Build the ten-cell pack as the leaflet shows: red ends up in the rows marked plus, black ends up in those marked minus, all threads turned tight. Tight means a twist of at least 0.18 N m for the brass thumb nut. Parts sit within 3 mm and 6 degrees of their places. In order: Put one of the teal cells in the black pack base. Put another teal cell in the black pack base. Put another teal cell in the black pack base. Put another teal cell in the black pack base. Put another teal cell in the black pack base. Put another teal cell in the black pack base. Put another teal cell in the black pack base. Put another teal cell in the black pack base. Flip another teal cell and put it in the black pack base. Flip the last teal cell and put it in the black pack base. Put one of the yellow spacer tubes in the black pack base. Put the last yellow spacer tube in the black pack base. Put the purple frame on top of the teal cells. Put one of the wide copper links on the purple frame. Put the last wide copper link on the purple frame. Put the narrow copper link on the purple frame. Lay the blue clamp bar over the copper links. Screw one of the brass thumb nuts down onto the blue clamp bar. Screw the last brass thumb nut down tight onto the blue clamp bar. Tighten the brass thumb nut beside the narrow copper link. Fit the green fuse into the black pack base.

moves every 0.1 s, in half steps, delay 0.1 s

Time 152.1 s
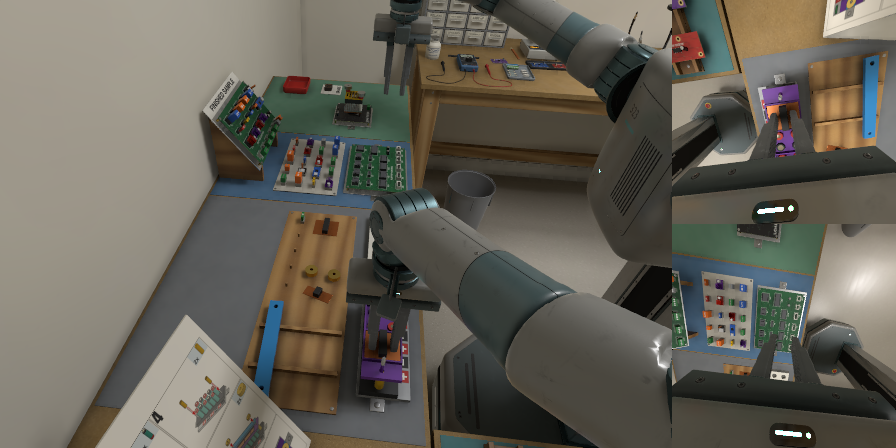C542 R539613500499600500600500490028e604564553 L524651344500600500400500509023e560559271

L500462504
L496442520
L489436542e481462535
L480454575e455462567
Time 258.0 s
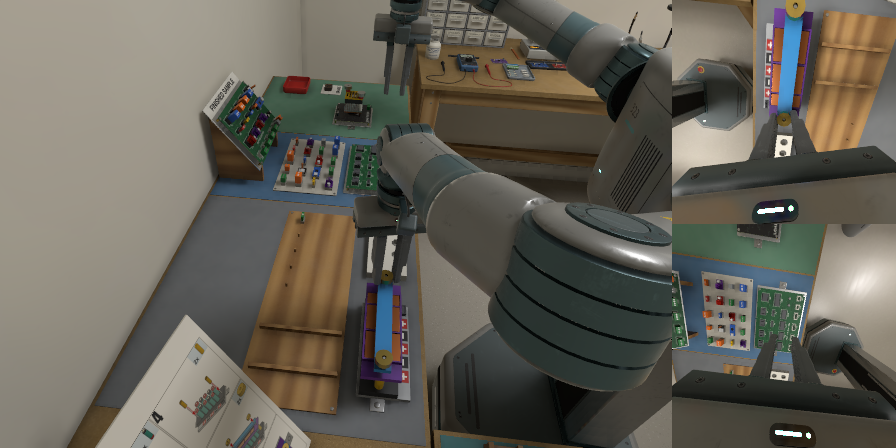C542 R539613500499600499600500490028e604564553 L527645374500600500400500495024e545554294

L502500501501644498500e496518500
L502500501501644498500
L502500501500644500500
L503500499500642500500e496516500
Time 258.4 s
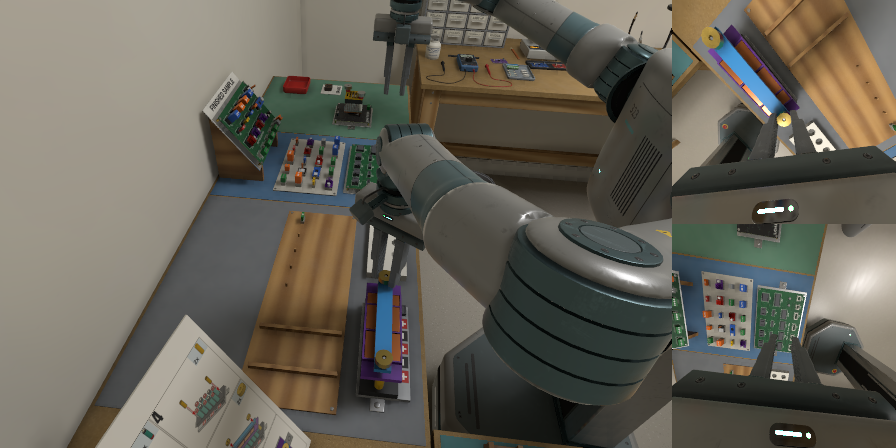C542 R539613500499600499600500490028e604564553 L527645374500600500426500567024e545557293

L503500499500642500500
L503500499500644500500
L503500499500644500500e496518498
L503500499500644500500
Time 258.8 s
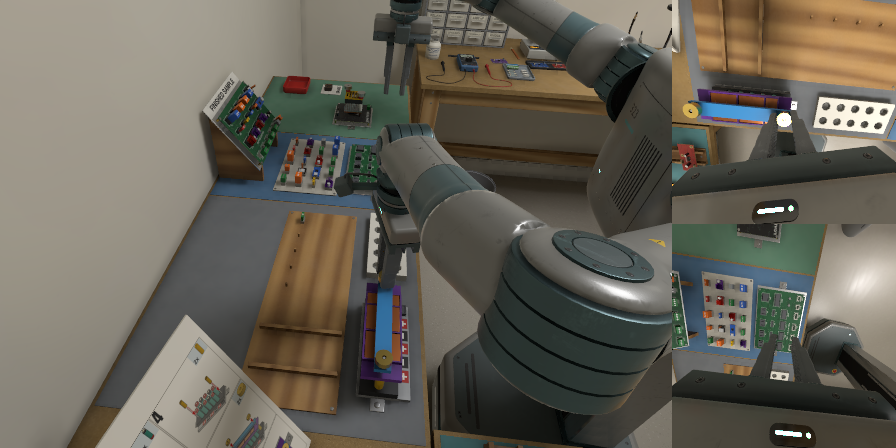C542 R539613500499600499600500490028e604564553 L527645374500600500495500600024e544559293

L504500497500644500500e498510499
L504500497500644500500
L504500497500638500500
L502500496500600500500
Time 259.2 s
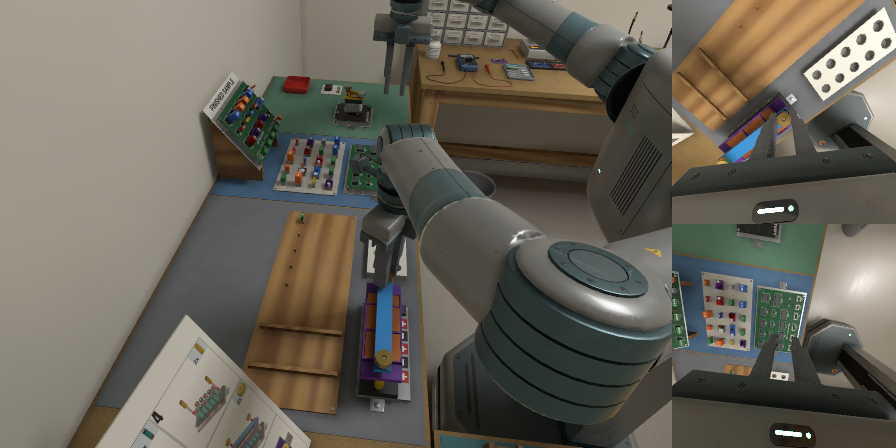C542 R539613500499600499600500490028e604564553 L527645374500600500567500574024e544561292

L502500496500560500500
hold
hold
hold
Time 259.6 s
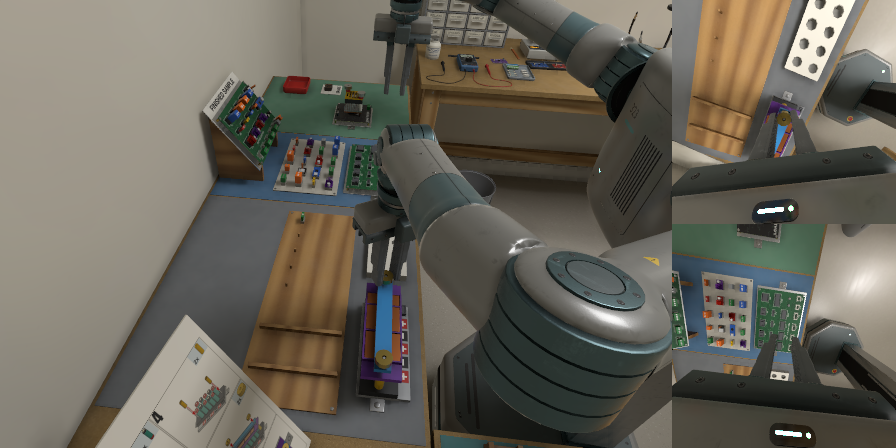C542 R539613500499600499600501490028e604564553 L527645374500600500592500540025e544563292

hold
L501500498500502500510
L501500498500502500508
hold
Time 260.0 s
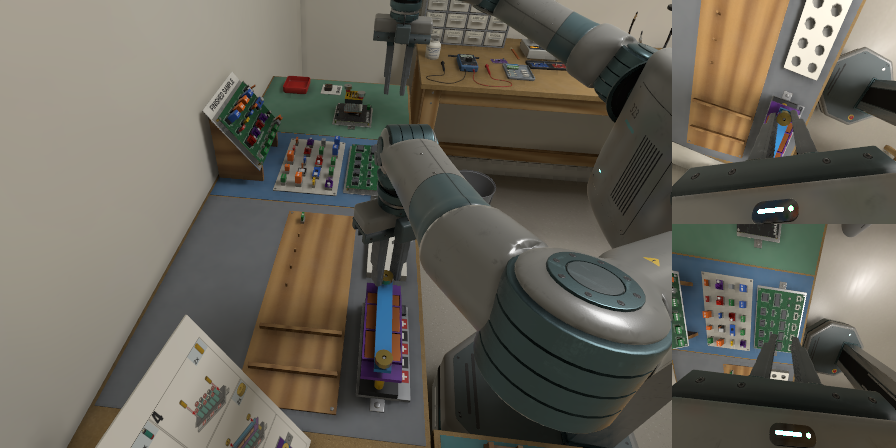C542 R539613500499600499600500490028e604564553 L527645374500600500592500539034e544563292

hold
hold
hold
L503480499
L499464502e502476508
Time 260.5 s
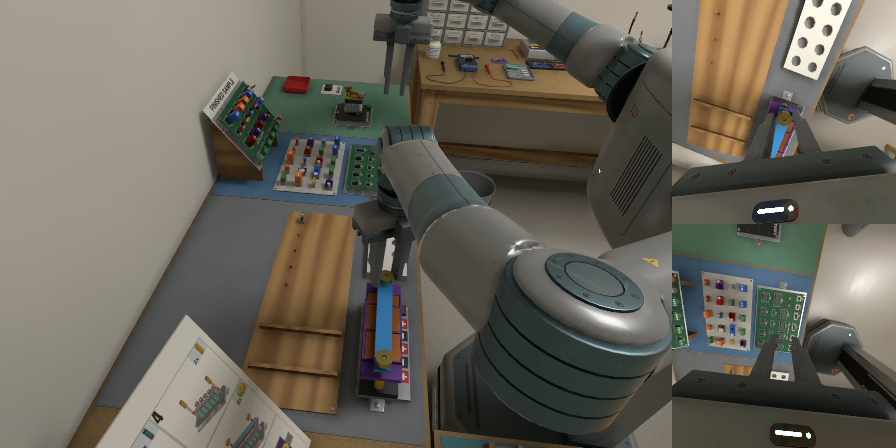C542 R539613500499600499600500490028e604564553 L527645374500600500592500538033e544563292

L491444518499492502500
L477440538499482502500
L459460567500468500500
L445490586500458500500
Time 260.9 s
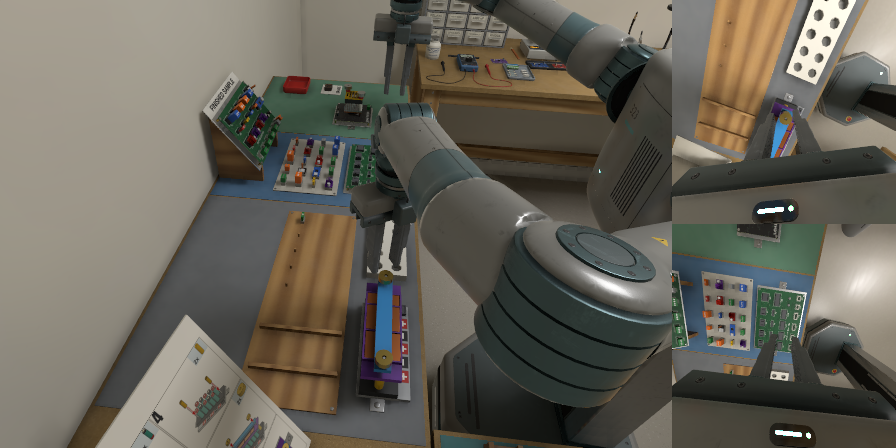C542 R539613500499600500600501490028e604564553 L525637377499600500590501543033e544558294

L437518600500452500500
L434530605500450500500e455512617
L433532607500450500500
L433534607499450502500
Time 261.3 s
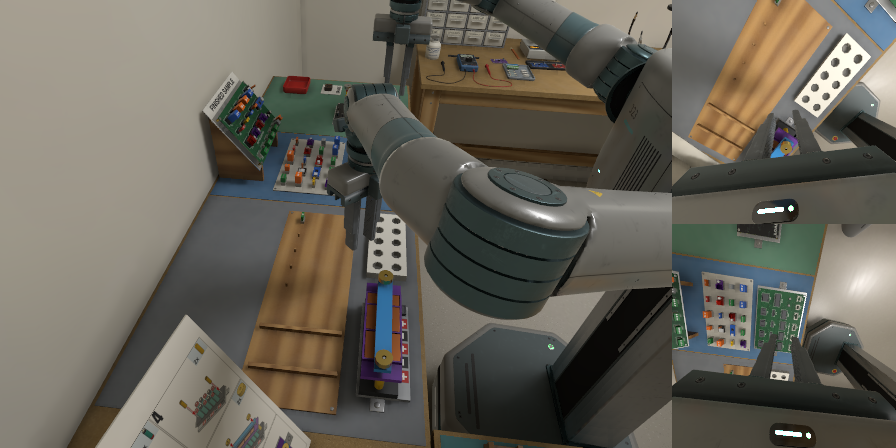C542 R539613500500600500600500490028e604564553 L513640395501600499573500568033e535558315

L432534609501450503500
L432534609501448503500
L433534607501448503500
L433534607501448503500
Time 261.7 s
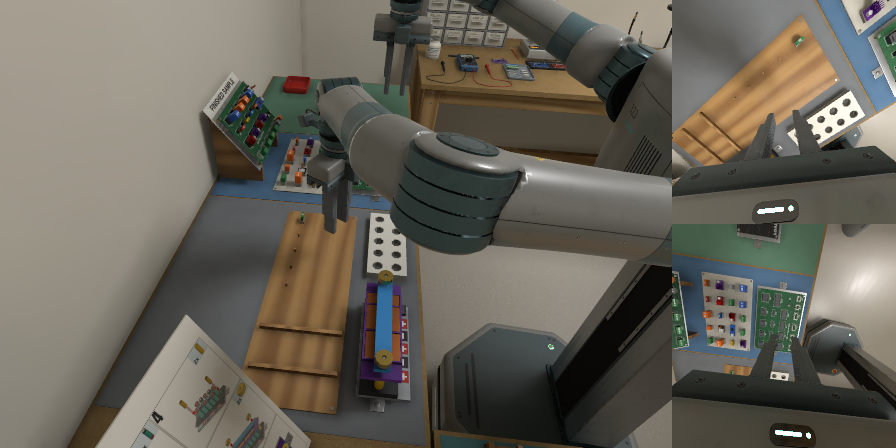C542 R539613500499600500600501490028e604564553 L502645413501600499551501586033e531563335

L433536607501448503500
L432536604501450503500
L436544597501454503500
L445550584503460504500
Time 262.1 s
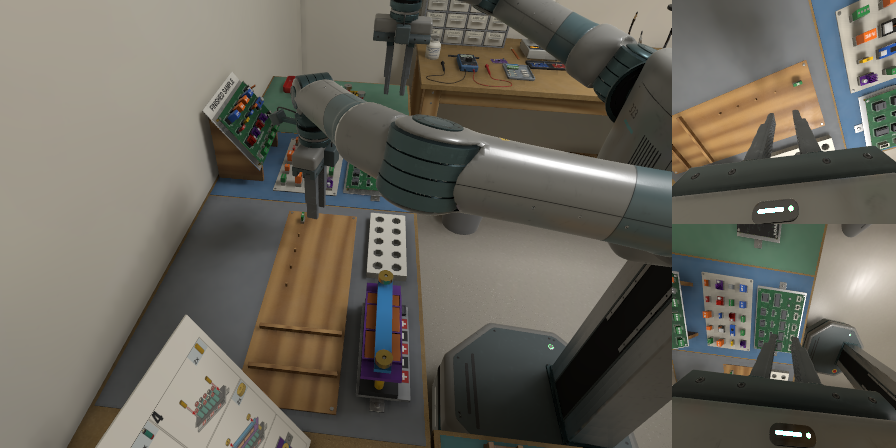C542 R539613500499600499600501490028e604564553 L491651430501600499525501597033e530570357

L461554561503470504500
L477552535503480504500
L488536514
hold
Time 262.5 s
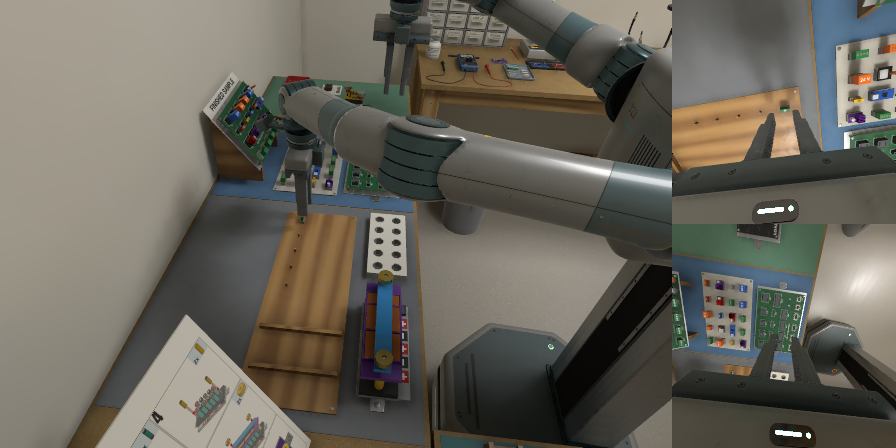C542 R539613500499600499600500490028e604564553 L485660439501600499512500599033e532577369

hold
hold
hold
hold
hold
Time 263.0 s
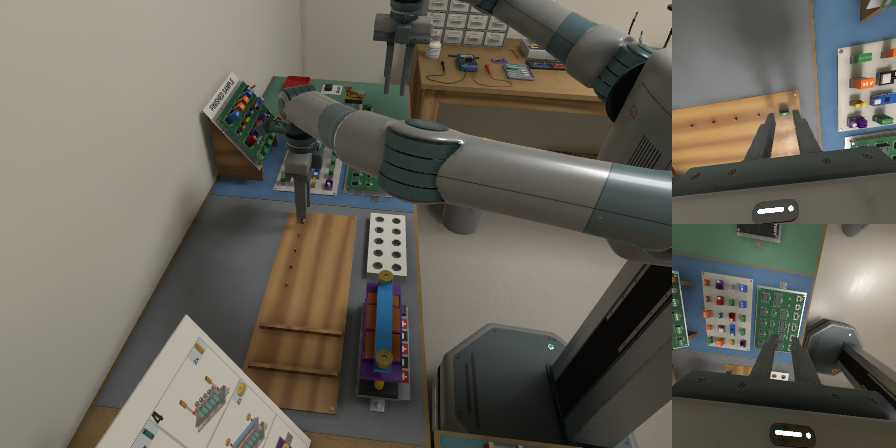C542 R539613500499600499600500490028e604564553 L485661439500600500511500599033e532578369

hold
hold
L502498496
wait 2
L504508497
L505518498500498500500
L505526498
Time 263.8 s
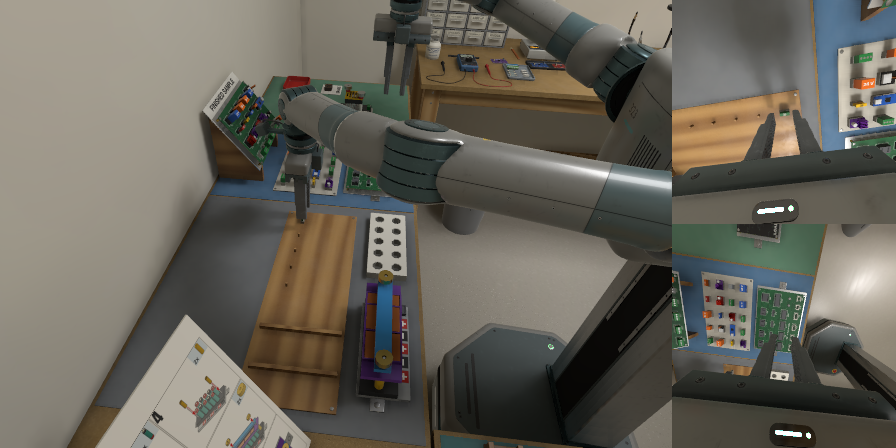C542 R539613500499600499600500490028e604564553 L485662439500600500511500599033e532579369

L505526498
L503518499
hold
hold
